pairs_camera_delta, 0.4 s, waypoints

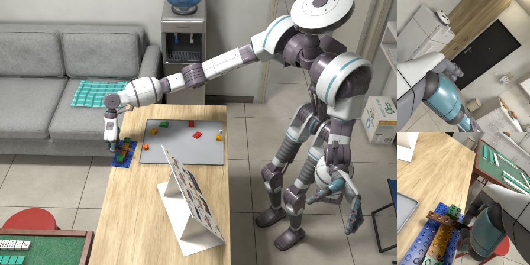R -429 84 2185, 1 73 68, -15 68 -72, 2, tips 24 41 133, 27 72 135, 9 56 79. L 412 254 1328, -70 59 -40, -70 -49 52, 119, tips 21 14 152, 30 -130 154, 6 -130 154. Base. Camera 1616, 0 -73 -68

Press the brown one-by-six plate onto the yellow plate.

R: position x=-6 y=+8 z=+7 rotation rx=+0.5 ry=-0.3 rz=+0.4 grip=-2 thumb thumb_x=+1 thumb_y=+6 thumb_z=-2 index index_x=+1 index_y=-5 index_z=-2 middle middle_x=+0 middle_y=+0 middle_z=+0 | L: position x=+0 y=+0 z=+0 rotation rx=+0.0 ry=+0.0 rz=+0.1 thumb thumb_x=+0 thumb_y=+0 thumb_z=+0 index index_x=+0 index_y=+0 index_z=+0 middle middle_x=+0 middle_y=+0 middle_z=+0 | base forward=+0 left=+0 turn_left=+0.0
